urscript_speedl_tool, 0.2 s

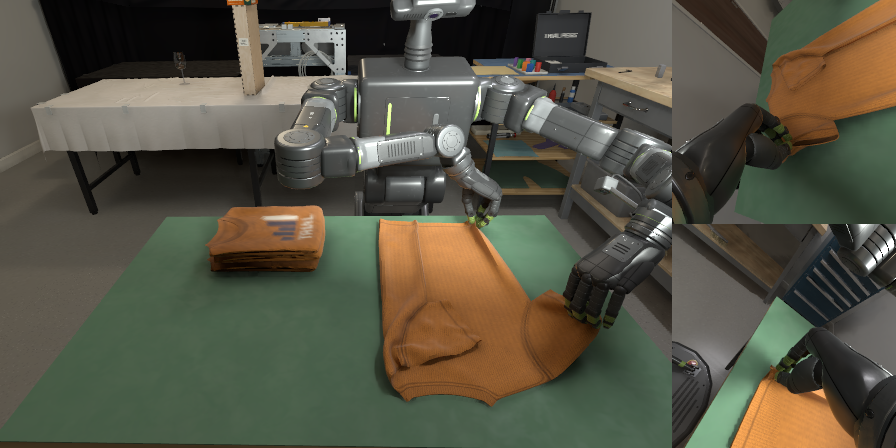R 323 479 825, 0 100 0, 100 0 -6, 0, tips 13 37 125, 18 50 125, 5 51 126, -13 47 122, -27 49 110. L 385 451 479, -1 100 -5, 93 3 37, 0, tips 17 -46 121, 22 -59 126, 4 -54 124, -12 -52 122, -27 -54 109. Base. Camera 510, -1 51 86, 100 2 0

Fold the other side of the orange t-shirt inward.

speedl(in_tool([0.001, -0.017, -0.030, 0.00, 0.00, 0.00]), a=5) # right
rq_move(255) # right
set_thumb([0.000, 0.000, 0.000]) # right
set_index([0.000, 0.000, 0.000]) # right
set_middle([0.000, 0.000, 0.000]) # right
set_ring([0.000, 0.000, 0.000]) # right
set_little([0.000, 0.000, 0.000]) # right
speedl(in_tool([0.014, -0.045, -0.069, -0.05, -0.09, 0.17]), a=5) # left
rq_move(255) # left
set_thumb([0.000, 0.000, 0.000]) # left
set_index([0.000, 0.000, 0.000]) # left
set_middle([0.000, 0.000, 0.000]) # left
set_ring([0.000, 0.000, 0.000]) # left
set_little([0.000, 0.000, 0.000]) # left
set_base([0.000, 0.000, 0.00])
